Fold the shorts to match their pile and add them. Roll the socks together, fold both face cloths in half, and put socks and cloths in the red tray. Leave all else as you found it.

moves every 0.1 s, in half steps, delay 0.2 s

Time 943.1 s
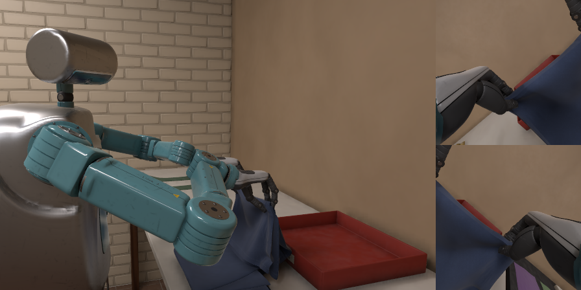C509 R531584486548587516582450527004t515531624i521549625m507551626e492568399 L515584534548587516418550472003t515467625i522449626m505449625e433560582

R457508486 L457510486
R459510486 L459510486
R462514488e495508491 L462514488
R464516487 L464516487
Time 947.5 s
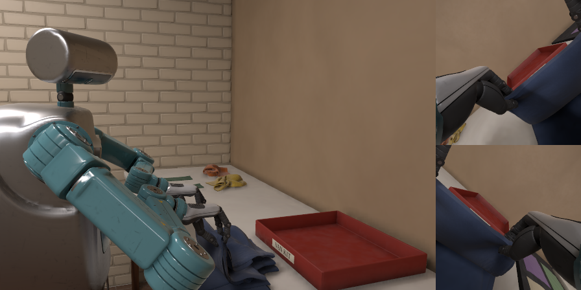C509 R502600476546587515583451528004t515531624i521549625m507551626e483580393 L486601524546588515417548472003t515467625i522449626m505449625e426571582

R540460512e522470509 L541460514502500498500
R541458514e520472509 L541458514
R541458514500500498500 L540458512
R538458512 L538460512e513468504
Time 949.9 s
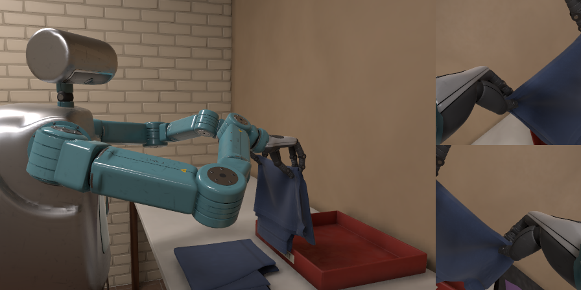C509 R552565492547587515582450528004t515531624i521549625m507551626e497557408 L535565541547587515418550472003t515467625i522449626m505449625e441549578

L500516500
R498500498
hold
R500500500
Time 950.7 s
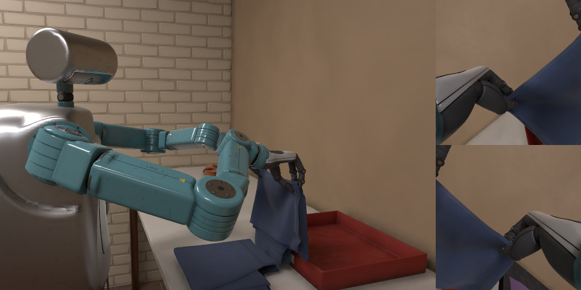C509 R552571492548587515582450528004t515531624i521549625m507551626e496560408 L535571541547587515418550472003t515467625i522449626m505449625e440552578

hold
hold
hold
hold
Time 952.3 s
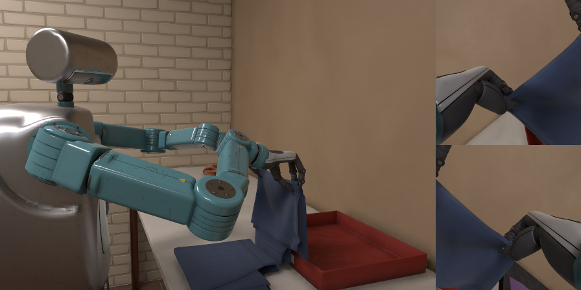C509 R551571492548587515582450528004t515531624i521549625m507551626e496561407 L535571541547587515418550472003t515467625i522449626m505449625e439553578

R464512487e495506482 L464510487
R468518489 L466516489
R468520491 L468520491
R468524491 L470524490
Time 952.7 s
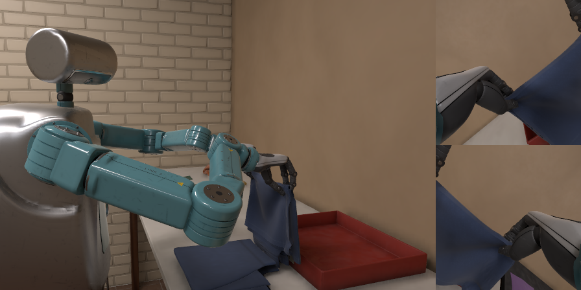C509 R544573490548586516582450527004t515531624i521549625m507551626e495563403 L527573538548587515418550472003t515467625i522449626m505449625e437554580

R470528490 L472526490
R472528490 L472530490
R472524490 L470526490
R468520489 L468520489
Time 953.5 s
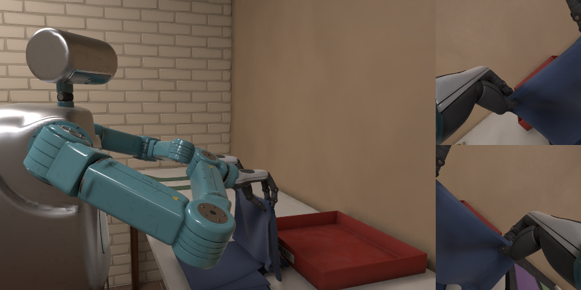C509 R530583485548586516582450527004t515531624i521549625m507551626e491569398 L514583534547587515418550472003t515467625i522449626m505449625e432560582

R462510488 L462510488e492510501
R462510488 L464510487e492510501
R464512489 L464514487e494512501
R466514489 L466516489e494512501
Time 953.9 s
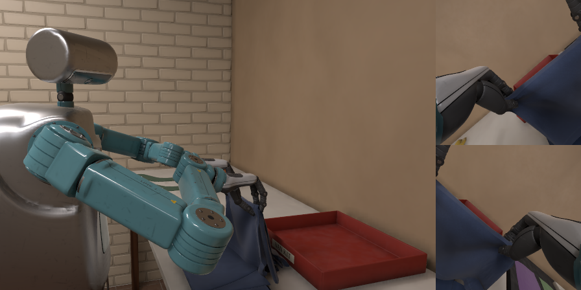C509 R522585483548586516582450527004t515531624i521549625m507551626e489571396 L506585531548587515418550472003t515467625i522449626m505449625e430562583

R466518489 L466518489
R466518489 L466518489
R466520489 L466518489
R468522489 L466520489
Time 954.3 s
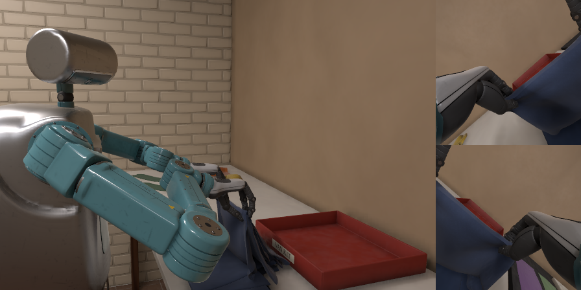C509 R514589480548586516582450527004t515531624i521549625m507551626e488575395 L498589528547587515418550473003t515467625i522449626m505449625e429565583

R468522489 L468522489
R470522490 L470524488
R470524490 L470524488
R470526490e489510496 L470524490e493512497
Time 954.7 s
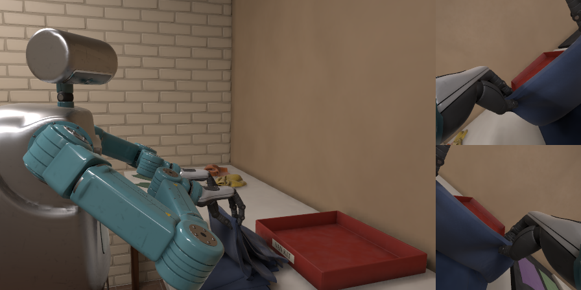C509 R508593478548586516582450527004t515531624i521549625m507551626e485578394 L492593526547587515418550472003t515467625i522449626m505449625e427569582

R470526490498500502500 L470526490500500502500
R472526490 L473528492
R473528492 L473528492
R474530492 L474528492
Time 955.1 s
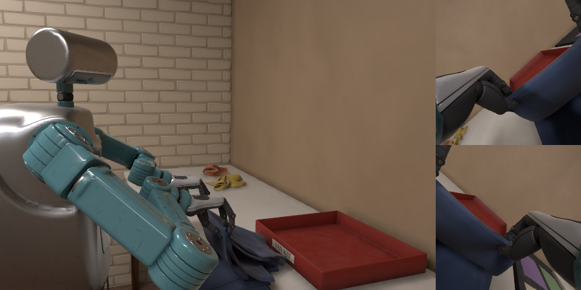C509 R501599475547587516582451528004t515531624i521549625m507551626e482581392 L485599524547587516417549472003t515467625i522449626m505449625e425573581

R474530492500500502500 L474530492500500502500
R476530491 L474530492
R476532491498500502500 L474530492498500502500
R476532491 L476530491e491512497
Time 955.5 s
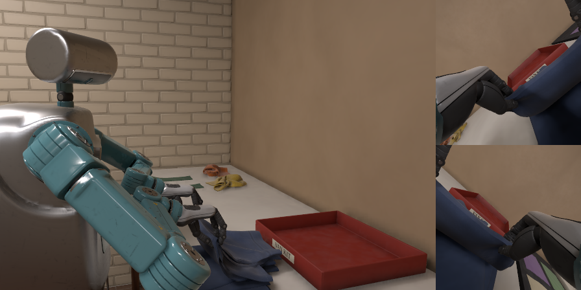C509 R495606474546587516583451528004t515531624i521549625m507551626e479585391 L479606522546587516417549472003t515467625i522449626m505449625e423577580

R476530491498500502500 L479532493498500502500
R479532493e489508496 L479532493
R479534493500500502500e491508495 L479534493501500504500
R479532493499500504500 L479534493
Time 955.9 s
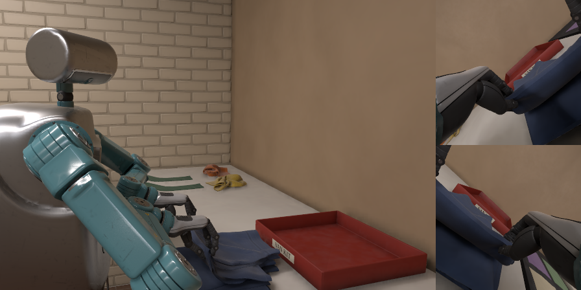C509 R491612472545588515584453528004t515531624i521549625m507551626e475587390 L475612521545588515416547472003t515467625i522449626m505449625e420580579

R481530493 L481530493498500502500
R487520496 L487518496498502502500
hold
hold
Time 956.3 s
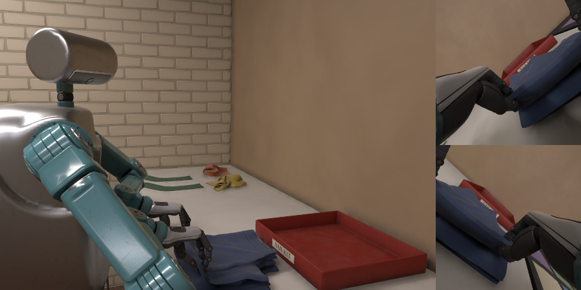C509 R487618471543589514584455528004t515531624i521549625m507551626e473590389 L471618519543589514416546472003t515467625i522449626m505449625e418583578

L500500500
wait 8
R500502500t503529489i498482491m498491494 L500502500500498500500t503472489i497519491m500508496
R500506500t501513496i500499498m498503498 L498506498t501488496i499503498m499495499
R498508500t500495500i500517501m498514500 L498508498t500507500i499483500m499482500
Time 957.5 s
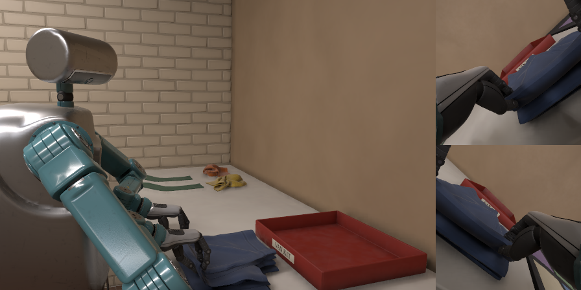C509 R487619471543589514584455528004t515531624i521549625m506551626e473590389 L471619519543589514415545472003t515467625i522449626m505449625e418583578

R498506498t500488500i500523500m500518500 L498508498t500514500i500478500m500478501
Rt500485500i499522499m500516499 Lt500517500i499479499m500481500
Ri500513499m500513499 Lt500511500m500491500
Rt500497500i500504500m500507500 Lt500503500i500496499m500498499
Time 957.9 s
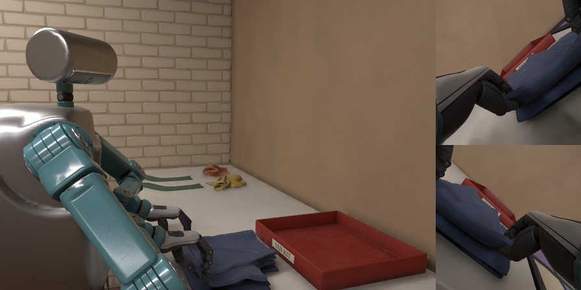C509 R487620471543589514584455528027t515525624i521567626m504566626e473590389 L470620519543589515415545472029t516475624i521432626m504430626e417584577

hold
Li500501500m500501500
Ri500499500m500499500
hold
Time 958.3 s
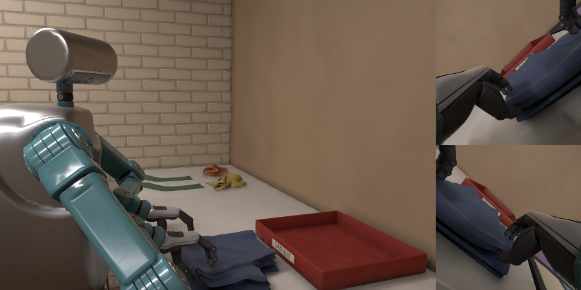C509 R487620471543589514584455528040t515519624i521574625m504574625e473590389 L470620519543589514415545472041t515481624i521425625m504425625e417584577

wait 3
R507500481499500506500 L493500519497500507500
R512498462496500515500 L488498538496500513500e478470540
R516496455494500517500 L487496546494500515500e474460544
R518496457494500517500 L488494544494500517500
R520492459495500519500 L493492546493500519500
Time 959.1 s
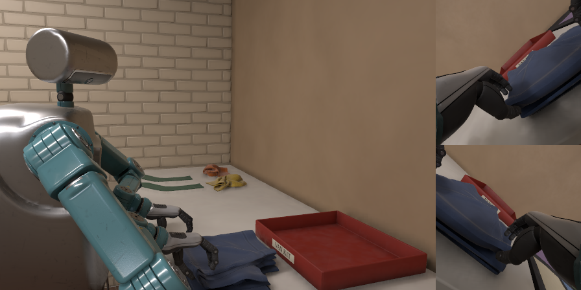C509 R488620465537592513587461529040t515519624i521574625m504574625e473585381 L469620524538592513413540471041t515481624i521426625m504425625e414579584

R524488460493500521500 L497488547493500521500
R529482465491500524500 L503482548493500523500
R532478473492500526500e520444475 L509478545492500526500
R530474485493500521500 L513474532493500521500
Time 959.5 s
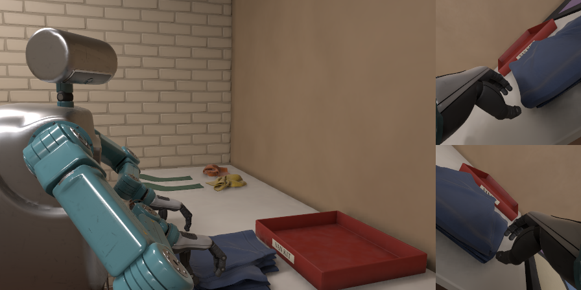C509 R492618456523597508592475531040t515519624i521574625m504574625e475575372 L467618534524597508408525469041t515481624i521426625m504425625e407569593

R524472498496500515500 L515472522494500515500
R521470505497500509500 L517470516497500509500
R519468507497500507500 L518468513499500506500
R519466507497500507500 L518466511499500506500e511470506
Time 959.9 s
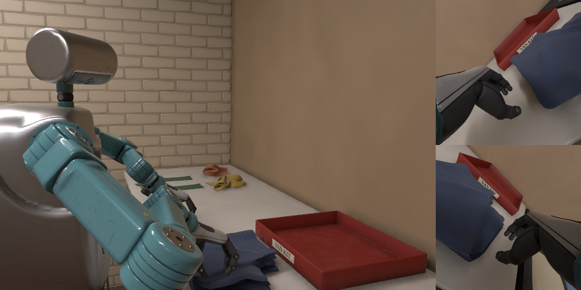C509 R498613454510599504594489531040t515519624i521574625m504574625e479568371 L469613540510599503406511469041t515481624i521426625m504425625e407561596

R521464507499500506500 L520464511499500504500
R523460507499500504500 L522460511499500504500
R521458507499500504500 L522458511497500507500
R524454509499500506500 L522454513497500507500
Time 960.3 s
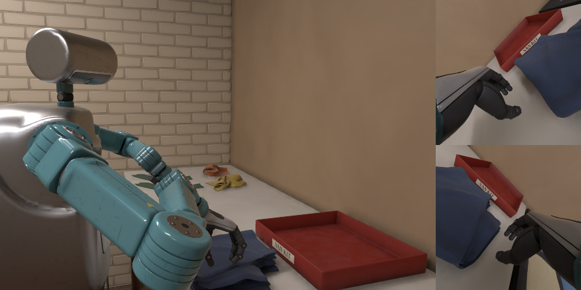C509 R502605455505600503595494532040t515519624i521574625m504574625e482564373 L473605542507600502405507469041t515481624i521426625m504425625e409556597

R526452508499500506500 L524452511499500504500
R526450508497500505500 L524450511499500504500
R523452507497500505500 L523452507499500506500
R513468506 L515468506
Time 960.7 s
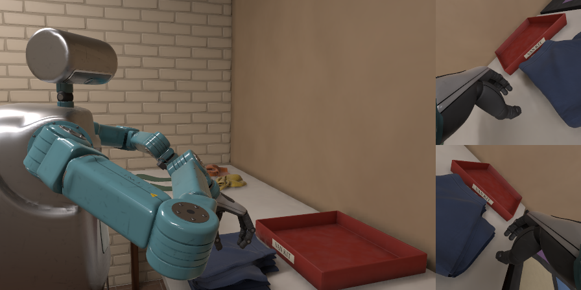C509 R507595457501600501595498532040t515519624i521574625m504574625e486559376 L478595545502600500405502469041t515481624i521426625m504425625e411550597

R504488501
hold
hold
hold
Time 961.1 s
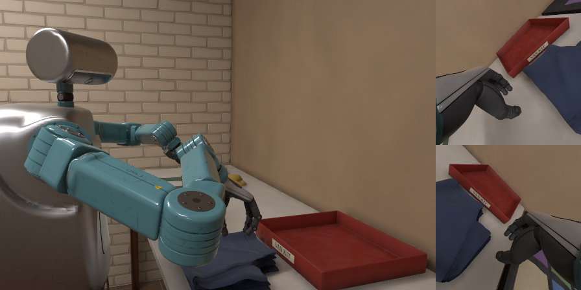C509 R509590458500600500595500532040t515519624i521574625m504574625e488558378 L480590546500600500405500468041t515481624i521426625m504425625e413548597

hold
L500502500
hold
hold
hold
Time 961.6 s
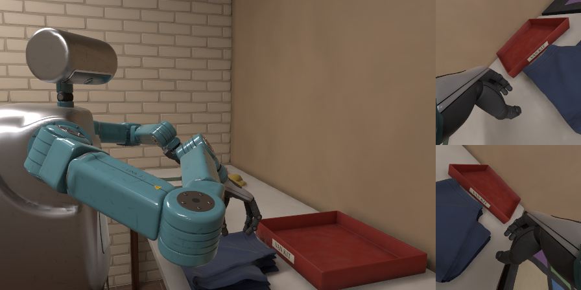C509 R509590458500600500595500532040t515519624i521574625m504574625e488558378 L480590546500600500405500469041t515481624i521426625m504425625e413548597

R513504530500506500500t500502500i500498500e517502536 L497504505500496500500t500501500i500499500m500499500
R526508563500512500500t501506499i500496499m500498499e533506572 L494508511500494500500
R530510578500514500500t500502500i500499500m500499500 L494512515500494500500
R528510577500516500500t500499500 L494512513500494500500
R527510573500516500500 L494510511500494500500
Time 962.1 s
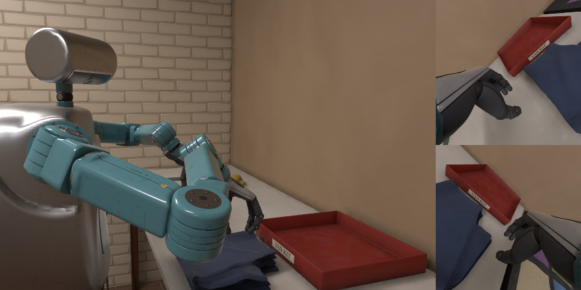C509 R513591466500600500596500526035t515522624i521572625m504573625e493559390 L479591547500600500406500466042t515482624i521425625m504425625e411549598

R529510573500514498500i500501500 L494508513500494500500
R529510574500514498500 L494508513500494500500
R529510574502514498500 L494510513500494500500
R527510573502514500500 L494510513500494500500
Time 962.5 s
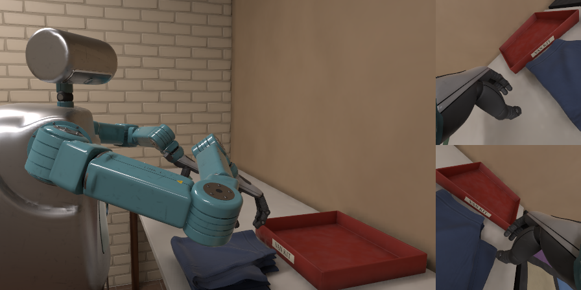C509 R519593482500600500599501515038t515520624i521573625m504573625e496561409 L478593550500600500408500462042t515482624i521425625m504425625e409550598

R529510573502514500500 L494510511500494500500
R529510574500514498500 L494510511500494500500
R529508574500514498500 L496510513500494500500
R527508575502514498500 L494510513500496500500
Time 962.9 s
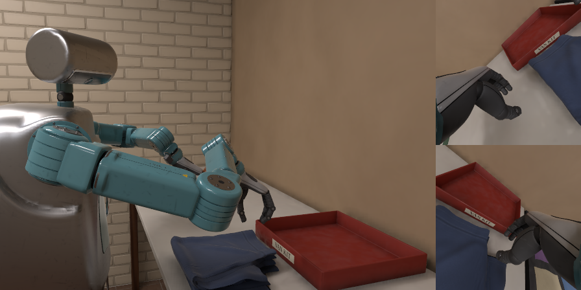C509 R525596498499600500600501505038t515520624i521573625m504573625e495560427 L477595552500600500409500458042t515482624i521425625m504425625e407550599

R526510569502512498500e480480580 L494510511500496500500
R517506544500508500500 L495506507500496500500
hold
R502500500
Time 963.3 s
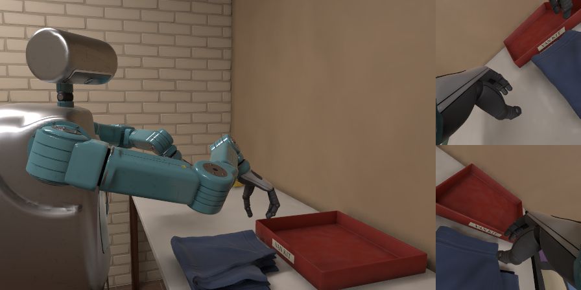C509 R531597513499600499600501495038t515520624i521573625m504573625e491557443 L475598555500600500411500454042t515482624i521425625m504425625e405551599

R502500498502500498500
hold
hold
hold
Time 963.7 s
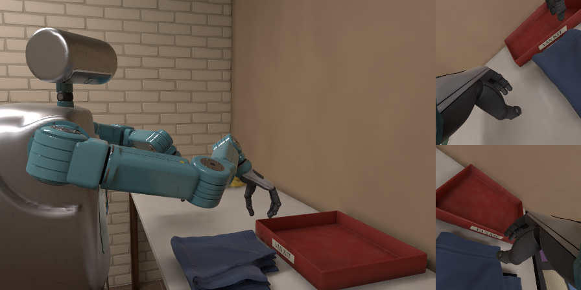C509 R531598513500600500600500494038t515520624i521573625m504573625e491557443 L475598555500600500411500454042t515482624i521425625m504425625e405551599

B501503501
B503508503
B505513506
B507517508
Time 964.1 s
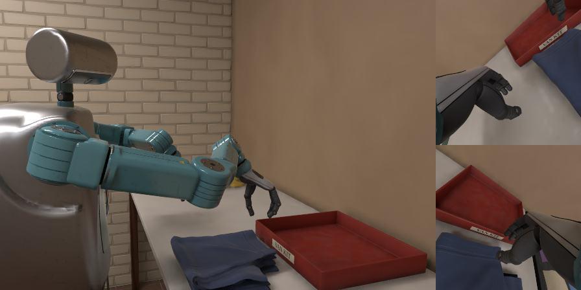C509 R531597516500600500600500495038t515520624i521573625m504573625e491557445 L475597558500600500412500453042t515482624i521425625m504425625e404551601

B509522510
B511527513
B513532515
B515536516
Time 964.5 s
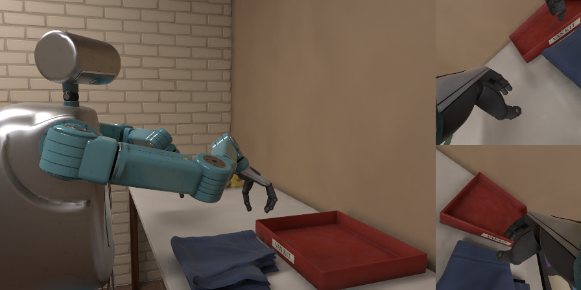C509 R530597530500600500600500498038t515520624i521573625m504573625e493557458 L473597570500600500413500451042t515482624i521425625m504425625e401551612

B516540518
B517544521
B519548522
B520552523
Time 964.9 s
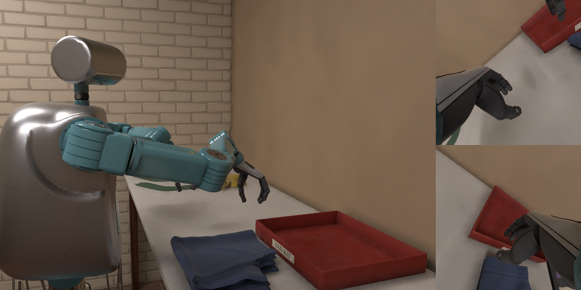C509 R526597561500600500600500505038t515520624i521573625m504573625e494557484 L466597597500600500416500445042t515482624i521425625m504425625e393551631

B521555525
B522557527
B523559528
B524562528
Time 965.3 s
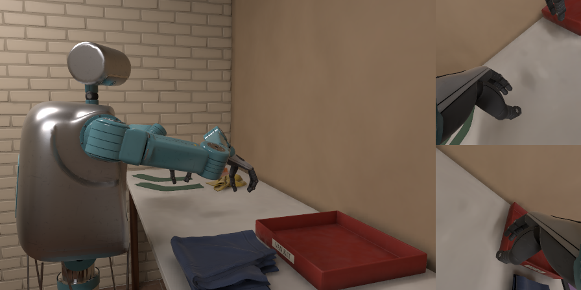C509 R518598599500600500599500513038t515520624i521573625m504573625e492557518 L456597630500600500421500439042t515482624i521425625m504425625e381551657

B525564529
B525565530
B525566531
B525567531
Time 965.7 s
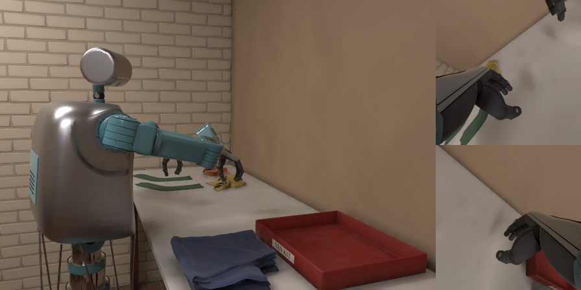C509 R508598636500600500598500520038t515520624i521573625m504573625e488557558 L443598662500600500426500432042t515482624i521425625m504425625e364551686

B526567530
B526567530
B525566531
B525565530
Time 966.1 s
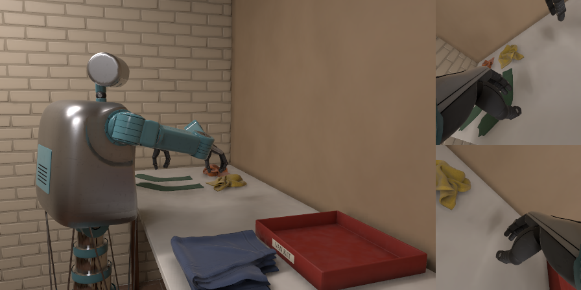C509 R492598679500600500595500530038t515520624i521573625m504573625e479557599 L425598698500600500433500426042t515482624i521425625m504425625e343551715

B525564529
B524563529
B523561528
B522558527
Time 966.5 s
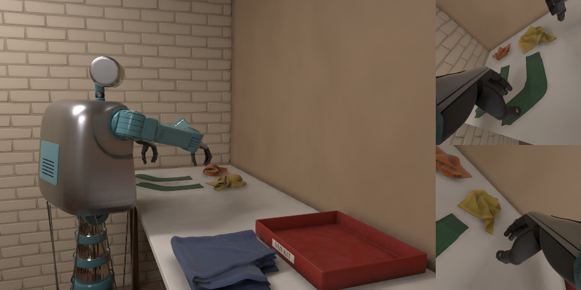C509 R472598719500600500592500539038t515520624i521573625m504573625e467557638 L404598732500600500440500420042t515482624i521425625m504425625e321551741

B521555525
B520551524
B519548522
B518545521
